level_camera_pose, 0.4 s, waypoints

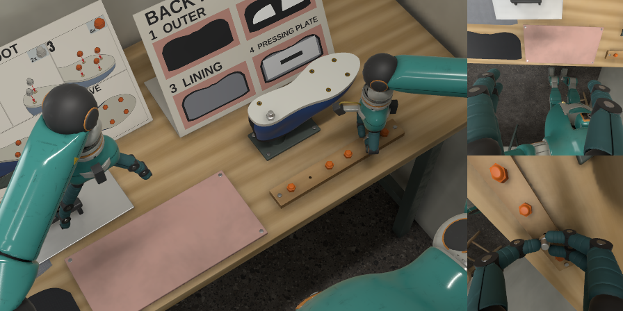R 238 1350 859, 0 100 0, -4 0 100, 7, tips 0 -14 130, 12 8 131, -12 11 131. L -246 1029 560, 0 100 0, 86 0 52, 126, tips 0 75 145, 12 -74 147, -12 -74 147. Base. Camera 1386, -3 85 52, 100 4 0
R560838465500600500496500600007t500500500i500500500m500500500 L439757390500600500586500552126t500500500i500500500m500500500 B500500500

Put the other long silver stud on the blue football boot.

R559810464500600500453500588000t500503499i500499500m500496498
